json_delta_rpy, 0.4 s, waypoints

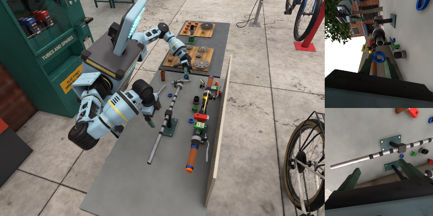R 429 -292 262, 14 18 -97, -1 98 18, 110. L 480 233 140, 25 -97 -4, 32 12 -94, 34. Base. Camera 696 -886 987, -25 65 -72, 95 30 -6

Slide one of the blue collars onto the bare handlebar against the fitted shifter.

{"right": {"position": {"x": 0.1, "y": 0.8, "z": -0.3}, "rotation": {"roll": -0.2, "pitch": 0.3, "yaw": 0.2}}, "left": {"position": {"x": -13.8, "y": -5.7, "z": 6.4}, "rotation": {"roll": -7.8, "pitch": 3.4, "yaw": -0.5}, "grip": 0.00}, "base": {"forward": -0.6, "left": -0.2, "turn_left": 0.0}}
